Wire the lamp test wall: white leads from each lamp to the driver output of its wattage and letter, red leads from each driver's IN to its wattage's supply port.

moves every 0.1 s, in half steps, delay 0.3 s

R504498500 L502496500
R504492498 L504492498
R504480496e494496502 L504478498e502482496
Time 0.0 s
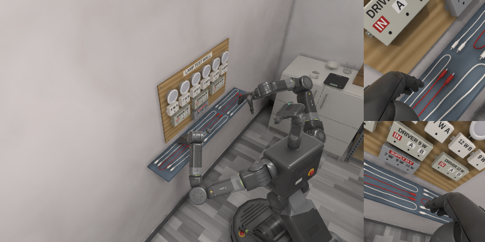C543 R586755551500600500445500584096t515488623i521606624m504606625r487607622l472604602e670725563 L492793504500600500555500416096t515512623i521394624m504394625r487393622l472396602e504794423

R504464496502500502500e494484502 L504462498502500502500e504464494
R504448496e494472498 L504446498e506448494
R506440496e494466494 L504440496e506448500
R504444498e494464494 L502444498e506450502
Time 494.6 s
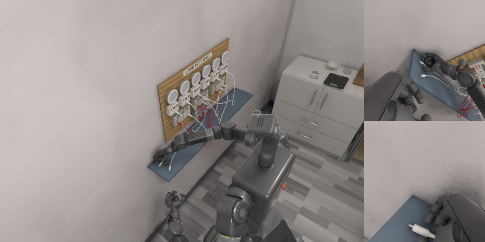C543 R446819493480590463411499546011t518529607i517567609m506543574r490540566l479540560e555767513 L480786422558506581578467447009t517470606i517436608m506457574r490460566l479462559e517783306

R504512498504500508500t499500500
Ri500499499
Ri500498499
Rt499500501
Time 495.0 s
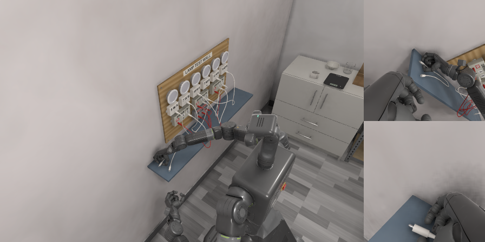C543 R446819493478590464411497546011t517528606i517566609m506543574r490540566l479540560e556767513 L480786422558506581578467447009t517470606i517436608m506457574r490460566l479462559e517783306

hold
Rt499502501i500496500
Rt500504501i501495500
Ri501495500
Ri501495500
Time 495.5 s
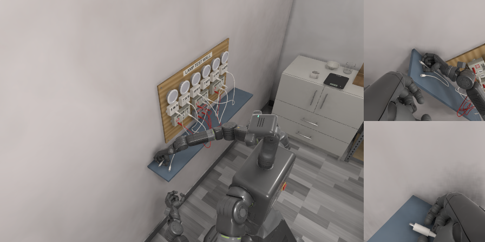C543 R446819493476590464412495546009t518529605i518564608m506543574r490540566l479540560e557768513 L480786422558506581578467447009t517470606i517436608m506457574r490460566l479462559e517783306

Rt499502501i500495500
Rt499502501i500495500
Rt499499501i500499499
Rt500507497i502492495m500500498r500500498l500500498
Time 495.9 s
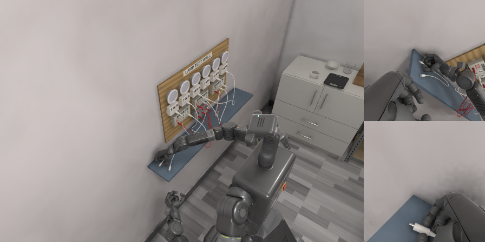C543 R446819493476590464412495546003t519533605i519558608m506543574r490540566l479540560e557768513 L480786422558506581578467447009t517470606i517436608m506457574r490460566l479462559e517783306

Rt501515492i503486490m500500497r500500497
Rt501518490i503483488m500500497l501500497
Rm500500497r500500497
Rt501519490i503481488m500500497r500500497l501501498
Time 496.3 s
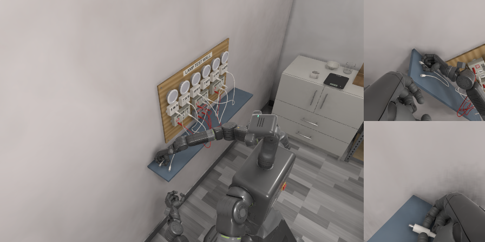C543 R446819493476590464412495546001t519534605i519556607m507543574r490540565l479540559e557768513 L480786422558506581578467447009t517470606i517436608m506457574r490460566l479462559e517783306

Rm500500497r500500497l500500498
Rm500500497r500500497l500500498
R504500500
R512476493m500500497r500501497l500501498
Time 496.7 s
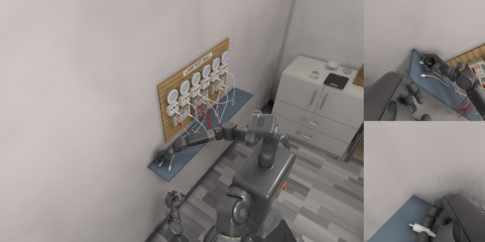C543 R446819493476590464412495546000t519535605i519556608m507543569r490540561l479540556e557768513 L480786422558506581578467447009t517470606i517436608m506457574r490460566l479462559e517783306

R517458489
R512460491t501516490i503484488m500500497l500501498
R508480496t501514492i502486490m500501498r499501498l500501498
Rt501509495i502490494m500501498
